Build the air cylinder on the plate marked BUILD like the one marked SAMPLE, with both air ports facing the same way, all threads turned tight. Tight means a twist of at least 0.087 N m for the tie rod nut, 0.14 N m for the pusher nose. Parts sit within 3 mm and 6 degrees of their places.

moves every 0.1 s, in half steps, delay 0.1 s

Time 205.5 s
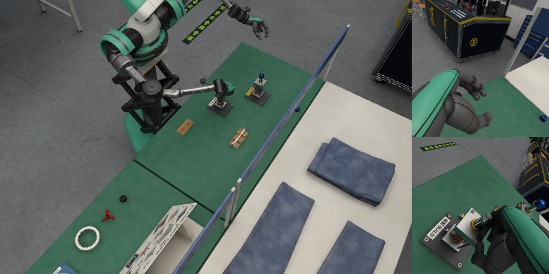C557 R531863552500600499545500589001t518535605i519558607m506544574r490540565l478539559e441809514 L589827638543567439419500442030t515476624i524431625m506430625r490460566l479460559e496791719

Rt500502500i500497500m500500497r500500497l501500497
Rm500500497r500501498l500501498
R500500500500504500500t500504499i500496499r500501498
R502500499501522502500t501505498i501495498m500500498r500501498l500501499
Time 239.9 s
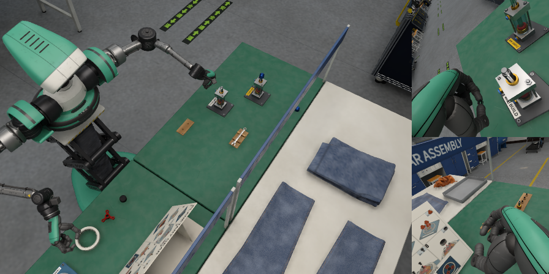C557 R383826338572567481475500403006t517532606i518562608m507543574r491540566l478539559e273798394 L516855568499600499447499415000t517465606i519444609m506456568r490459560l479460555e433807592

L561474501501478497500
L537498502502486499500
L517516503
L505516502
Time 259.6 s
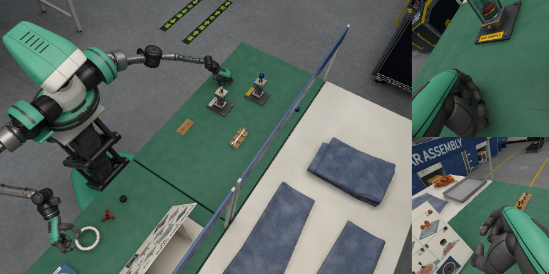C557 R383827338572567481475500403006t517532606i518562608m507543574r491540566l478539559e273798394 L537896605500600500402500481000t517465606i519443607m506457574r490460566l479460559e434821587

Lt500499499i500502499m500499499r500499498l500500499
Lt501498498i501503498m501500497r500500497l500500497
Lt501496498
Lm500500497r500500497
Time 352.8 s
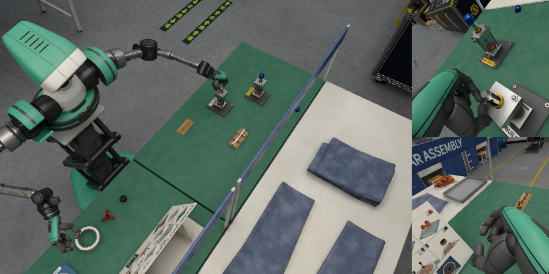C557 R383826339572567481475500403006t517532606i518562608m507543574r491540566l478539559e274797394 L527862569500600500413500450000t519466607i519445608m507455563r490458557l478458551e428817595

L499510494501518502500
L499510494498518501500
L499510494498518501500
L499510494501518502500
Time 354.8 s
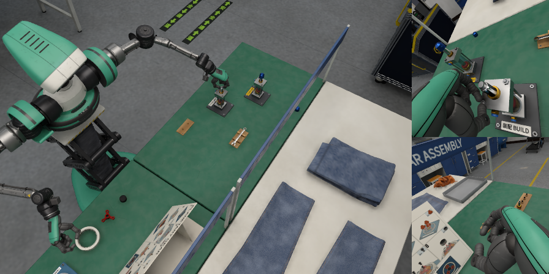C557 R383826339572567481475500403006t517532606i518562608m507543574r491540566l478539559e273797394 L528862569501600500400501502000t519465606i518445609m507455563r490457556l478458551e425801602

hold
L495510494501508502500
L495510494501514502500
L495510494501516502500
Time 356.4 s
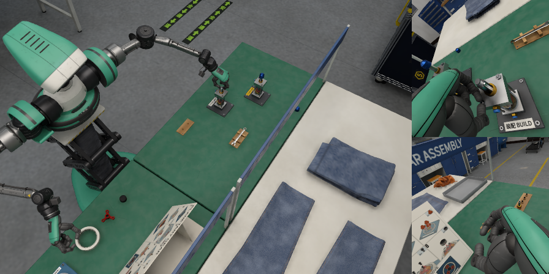C557 R383826338572567481475500403006t517532606i518562608m507543574r491540566l478539559e273798394 L528862569501600500405501533000t518464606i519445609m507455563r490457556l478458551e425801601

L494510496501514502500
L494510496501516502500
L494510496501518502500
L494510496501518502500
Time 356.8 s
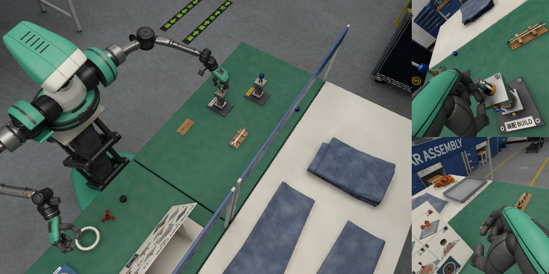C557 R383826338572567481475500403006t517532606i518562608m507543574r491540566l478539559e273798394 L528862569501600500408501539000t518464606i518445609m507455563r490457556l478458551e426804601

L494510496499518503500
L494510496499514503500
L494510496501508502500
hold
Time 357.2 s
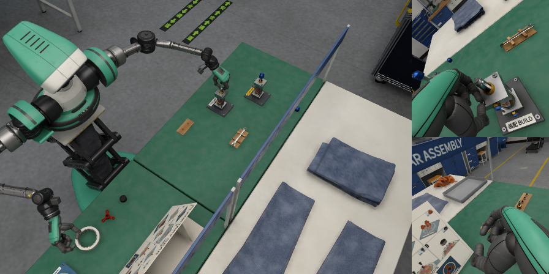C557 R384826339572567481475500403006t517532606i518562608m507543574r491540566l478539559e273798394 L528862569501600500413501549000t518464606i518445609m507455563r490457556l478458551e426808600

hold
L495504498501496502500t500490494i503513492
L497500499501488502500t500500499i500501500
L498496501501476502500t500501500i500499500
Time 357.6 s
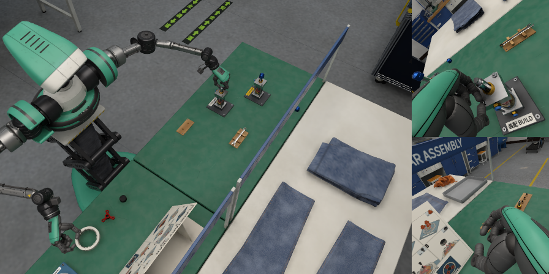C557 R384826338572567481475500403006t517532606i518562608m507543574r491540566l478539559e273798394 L528862569500600500413500548000t518464606i518445609m507455563r490457556l478458551e426808600

L496492502500460500500t500502500i500498500
L496494502500442500500t500503500i499497500
L496496500501430502500t500506501i499492499m500501504r500501502l500501501
L498500501500422500500t500503500i499494499m500501507r500502506l501502505
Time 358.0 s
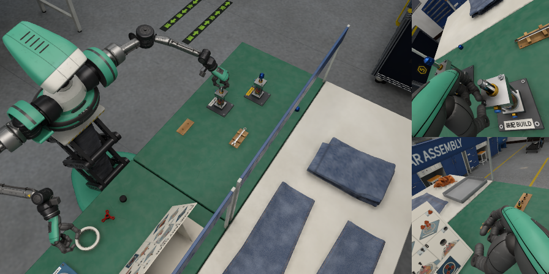C557 R383826338572567481475500403006t517532606i518562608m507543574r491540566l478539559e273798394 L528861569500600500402500521002t518467606i518443609m507455563r490457556l478458551e425800601

L501502502499420498500t500501500m500502507r500501504l500501504
L500506500501428497500m500500506r500503504l500501503
L497508499502440499500t500499500m500500504r500502504l501502503
L497506499501464502500m500499503l501502503
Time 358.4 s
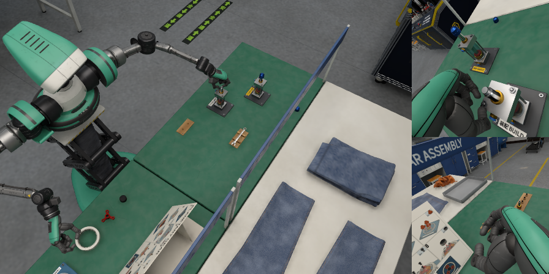C557 R383826338572567481475500403006t517532606i518562608m507543574r491540566l478539559e273798394 L528862570500600500406500466007t518469606i518437608m507457571r490459561l478460555e427811599

L499502498
L500500500500498500500r500500502l500500502
hold
Lr500499501
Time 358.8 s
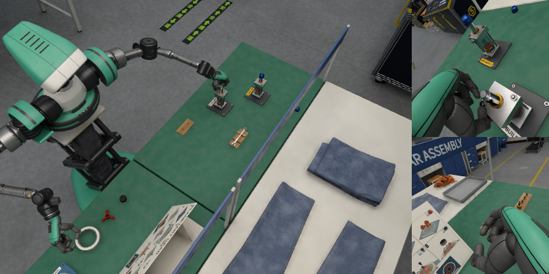C557 R383826338572567481475500403006t517532606i518562608m507543574r491540566l478539559e273798394 L527863569500600500413500451007t518469606i518437608m507456573r490461565l479462558e428816596

L500496500m500500501r500499501l500499501
L500480500
L500460500
L498448501
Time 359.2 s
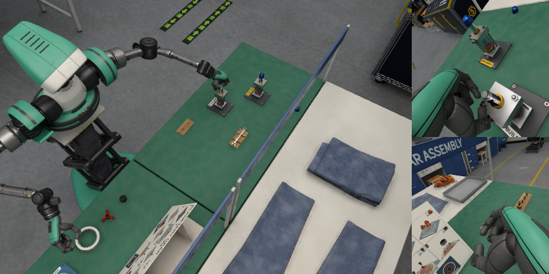C557 R383827338572567481475500403006t517532606i518562608m507543574r491540566l478539559e273798394 L527861569500600500413500451007t518469606i518437608m507457574r490460566l479461560e429815596

L498444496
L495444487495500498500
L490448476487498493500
L481456463481496489500e482452527
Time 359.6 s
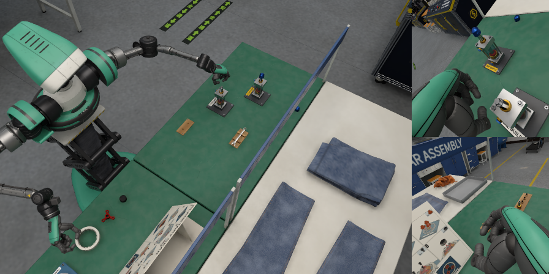C557 R383827338572567481475500403006t517532606i518562608m507543574r491540566l478539559e273798394 L527848567502600497413500451007t518469606i518437608m507457574r490460566l479461560e428810597

L476466449475496486500e477414534
L474470439472498485500e476374523
L473474433469498484500e479380511
L474472439469496482500
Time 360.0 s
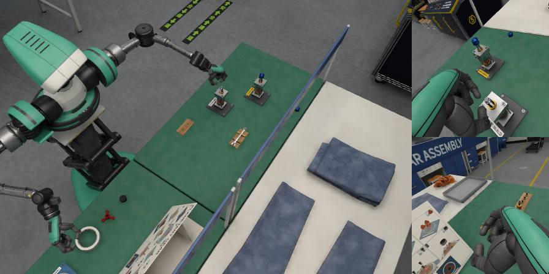C557 R383827339572567481475500403006t517532606i518562608m507543574r491540566l478539559e273798394 L523842557511598482414501449007t518469606i518437608m507457574r490460566l479461560e425794602

L472478440469496484500
L475472441469496484500
L475474441469496484500
L474476439470496481500
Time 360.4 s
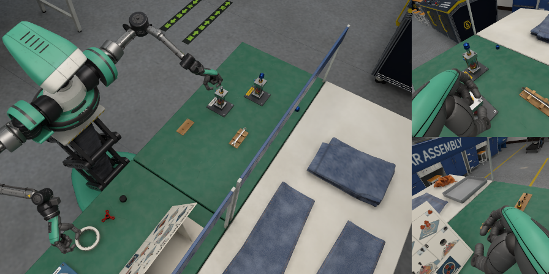C557 R383827338572567481475500403006t517532606i518562608m507543574r491540566l478539559e273798394 L518835543525589462416500446007t518469606i518437608m507457574r490460566l479461560e420781603

L474476439473496482500
L476478445474498484500
L481480454478498487500
L485486465483498488500
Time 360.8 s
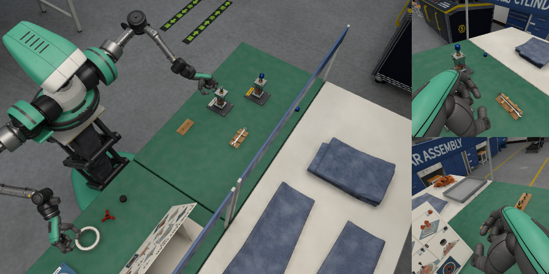C557 R383827338572567481475500403006t517532606i518562608m507543574r491540566l478539559e273798394 L513829529537575446417500444007t518469606i518437608m507457574r490460566l479461560e418781605

L489490474487498493500
L495494485494500496500
hold
hold
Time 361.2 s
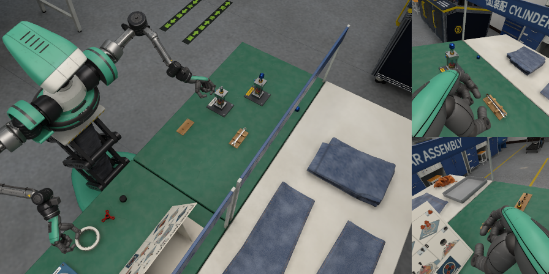C557 R383827338572567481475500403006t517532606i518562608m507543574r491540566l478539559e273798394 L511827523542567439418500443007t518469606i518437608m507457574r490460566l479461560e419783605

hold
L505506515506500504500
L512510528511502508500
L516516541517504512500
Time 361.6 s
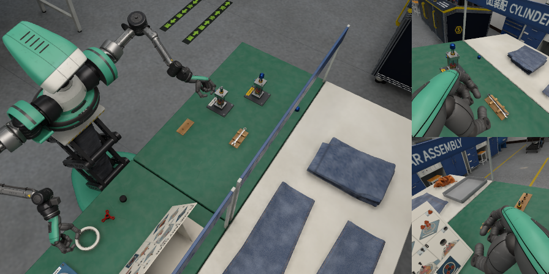C557 R383827338572567481475500403006t517532606i518562608m507543574r491540566l478539559e273798394 L511828525541570441418500443007t518469606i518437608m507457574r490460566l479461560e419782605

L521520550522504513500
L524522555526504516500
L526524561528506520500
L525526563530506519500e512502492
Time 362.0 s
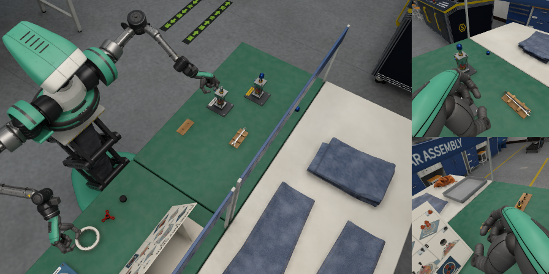C557 R383827338572567481475500403006t517532606i518562608m507543574r491540566l478539559e273798394 L516834538528585455416500447007t518469606i518437608m507457574r490460566l479461560e419780604

L525526563531506518500e514512493
L526528561531504518500e519526493
L527526558529504517500
L524524553525506514500
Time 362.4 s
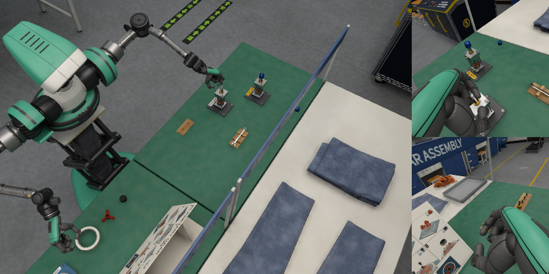C557 R383827338572567481475500403006t517532606i518562608m507543574r491540566l478539559e273798394 L521840553514596474414499450007t518469606i518437608m507457574r490460566l479461560e423786602

L520520548523504511500e518568495
L519518546522504509500e514610493
L518520545523504511500e519614479
L517520543522502511500
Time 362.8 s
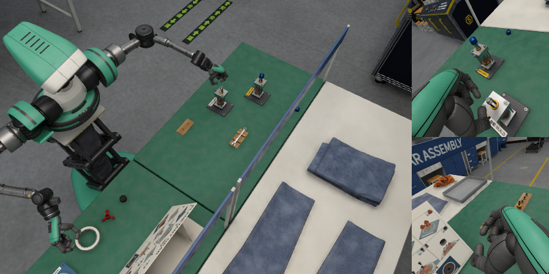C557 R383826338572567481475500403006t517532606i518562608m507543574r491540566l478539559e273798394 L525845564505599490412499453007t518469606i518437608m507457574r490460566l479461560e427805600

L515516530518502509500
L511512521513502504500
L505504511507502501500
hold
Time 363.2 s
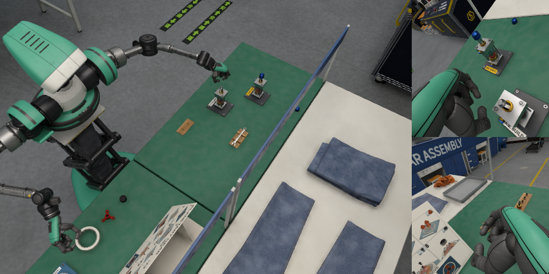C557 R383827338572567481475500403006t517532606i518562608m507543574r491540566l478539559e273797394 L527848569499600500411499454007t518469606i518437608m507457574r490460566l479461560e429811596

hold
L500498500
hold
L500498500
L500496500
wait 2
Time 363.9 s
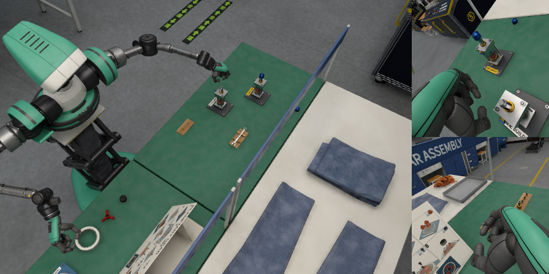C557 R383827338572567481475500403006t517532606i518562608m507543574r491540566l478539559e273797394 L527847569500600500411500454007t518469606i518437608m507457574r490460566l479461560e429811597

L500502500
L500514500
L500528500
L500536500502498499500
L500536500
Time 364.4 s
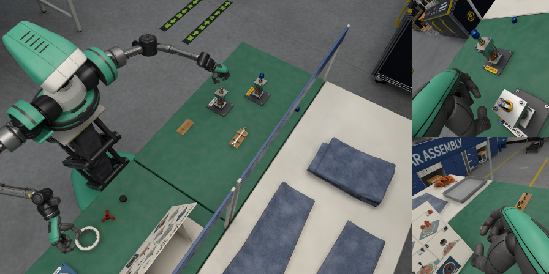C557 R383827338572567481475500403006t517532606i518562608m507543574r491540566l478539559e273797394 L527850569500600500411500454007t518469606i518437608m507457574r490460566l479461560e429811597

L500534500
L499532503
L498528501
L500522500
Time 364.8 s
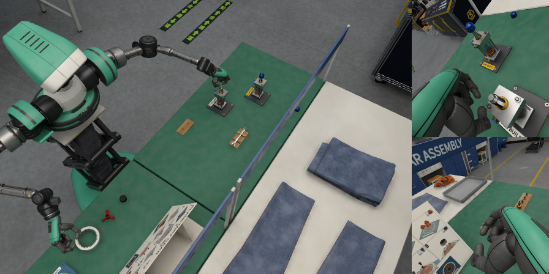C557 R383827338572567481475500403006t517532606i518562608m507543574r491540566l478539559e273797394 L527858569500600501411500453007t518469606i518437608m507457574r490460566l479461560e428813596

L500510500
hold
hold
hold
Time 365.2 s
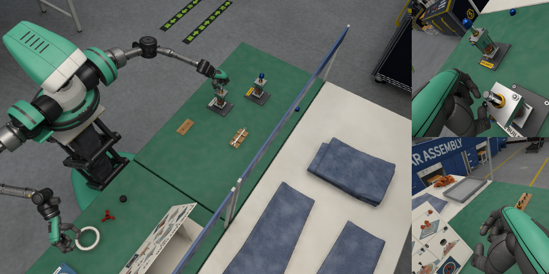C557 R383827338572567481475500403006t517532606i518562608m507543574r491540566l478539559e273797394 L527861569500600501411501454007t518469606i518437608m507457574r490460566l479461560e428814596

L499506498498502501500
L501512497
hold
hold
hold
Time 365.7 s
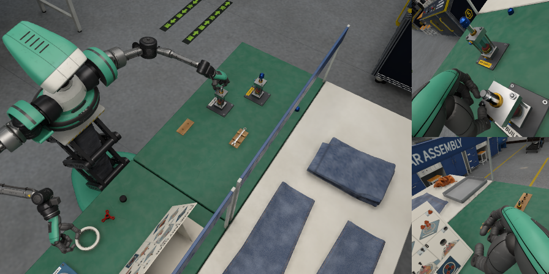C557 R383827338572567481475500403006t517532606i518562608m507543574r491540566l478539559e273797394 L527863569500600500411500454007t518469606i518437608m507457574r490460566l479461560e428815596

L499494503500488500500
L499490503500476500500
L500492500500470500500
L499500498500468500500
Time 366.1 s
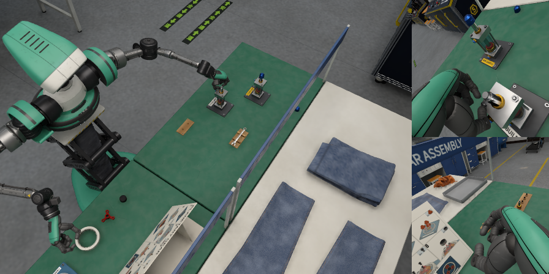C557 R383826338572567481475500403006t517532606i518562608m507543574r491540566l478539559e273797394 L527861569500600500417500444007t518469606i518437608m507457574r490460566l479461560e430817593

L497506499502468499500
L498508501502472499500
L500504500500484500500
hold
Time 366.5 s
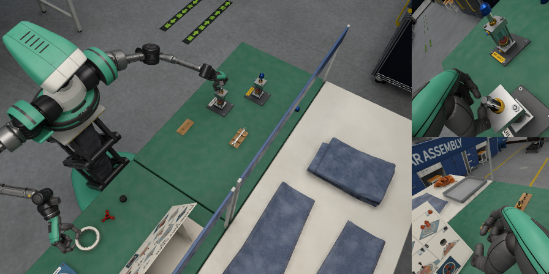C557 R383827338572567481475500403006t517532606i518562608m507543574r491540566l478539559e273797394 L527863569500600500431500428007t518469606i518437608m507457574r490460566l479461560e432821589

hold
hold
Lt500495500i501505500
hold
Li501505500
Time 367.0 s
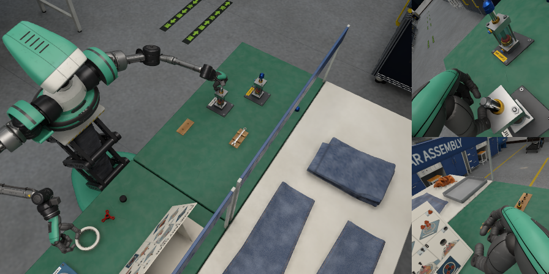C557 R383826338572567481475500403006t517532606i518562608m507543574r491540566l478539559e273797394 L527862569500600500431500427006t518468606i518438608m507457574r490460566l479461560e432821589

Lt500502500i501506500
Li500505500
Li500505499
L500500500t500498498i500502498
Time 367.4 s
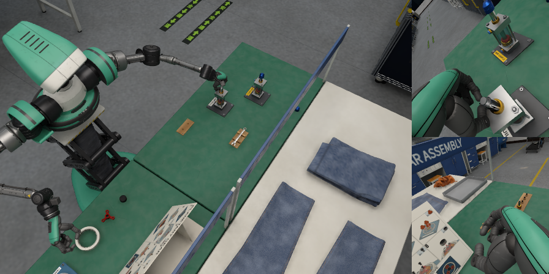C557 R383827338572567481475500403006t517532606i518562608m507543574r491540566l478539559e273797394 L527862569500600500431500427002t518468607i519446608m507457574r490460566l479461560e432821589

Lt501489495i502508495m500500498r500500498l500500498
Lt501490496i502507496m500500497r500500497l500500497
Li502508495m500500497
L500502500t501490495i501510494m500500497r500500497l501500497
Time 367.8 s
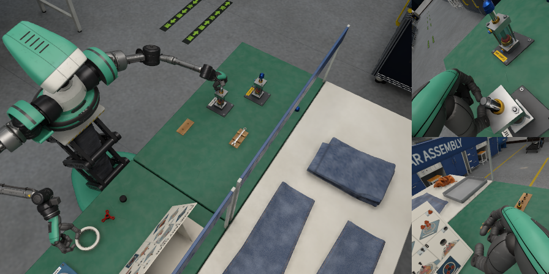C557 R383826338572567481475500403006t517532606i518562608m507543574r491540566l478539559e273797394 L527862569500600500431500427000t518466607i521446608m507456572r490460564l478461558e432821589

L500504500t501489494m500500497l501499498
L500506500i499511493m500500497r500499498
L497508499
L496508497t502487493i503512492m500500498r500499498l500500499
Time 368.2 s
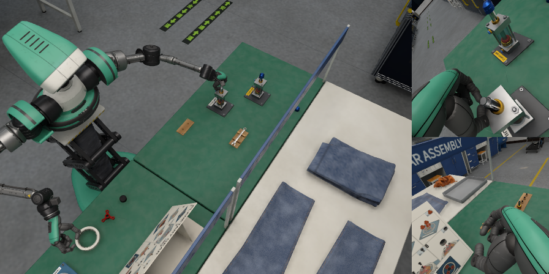C557 R383827338572567481475500403006t517532606i518562608m507543574r491540566l478539559e273797394 L527862569500600500431500427000t517466607i519446608m507456569r490459562l479460555e432821589

hold
Lt501487493i501514491l500500499
L497508499501500502500
Lt502486492i503515490m500499499r499500499
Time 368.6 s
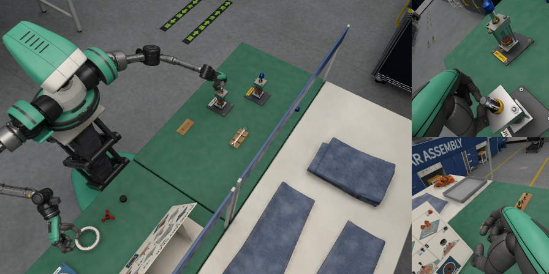C557 R383827338572567481475500403006t517532606i518562608m507543574r491540566l478539559e274797394 L527862569501600500432500427000t517466606i519446608m507456567r490459560l479460554e432821589

L497508499501504502500
L499508498501510502500t502484491i503516489l500499499
L500508496501516502500
L500508496500516500500t502483491i503517488m500500499r500499499
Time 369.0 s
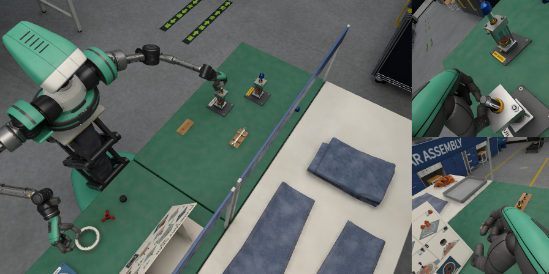C557 R383826338572567481475500403006t517532606i518562608m507543574r491540566l478539559e273797394 L527862569500600500428500430000t518465606i519446608m507455566r490459559l478459554e432821589

L500508496498516501500
L502508495499518503500t502482490i504518487m500500499r500499499l500500499
L502508495501518502500
L502508495500518500500t502481489i505519486m500500499r500500499
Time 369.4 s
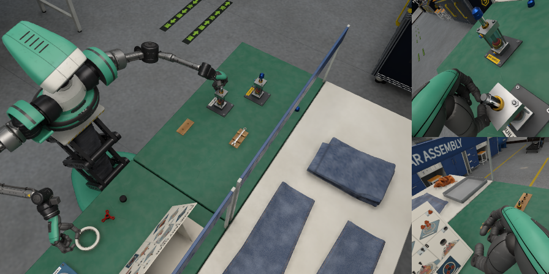C557 R383826339572567481475500403006t517532606i518562608m507543574r491540566l478539559e273797394 L527862569500600500420500440000t518465606i519445608m507455565r490458558l478459553e430819592

L502508495500518500500
L500508496500518500500t501480488i505520485m500500499r500500499
L500508496499518503500
L502508495499518503500t501479487i505521484m500500499r500499499l500500499
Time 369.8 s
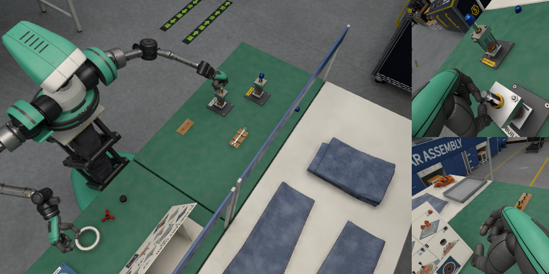C557 R383826339572567481475500403006t517532606i518562608m507543574r491540566l478539559e273797394 L527862569500600500413500451000t519466607i519445609m507455564r490458557l478459552e428816595

L501508493500518500500t501478486i505522483r500499499
L499508494500518500500
L499510494499516503500
L499510494501512502500
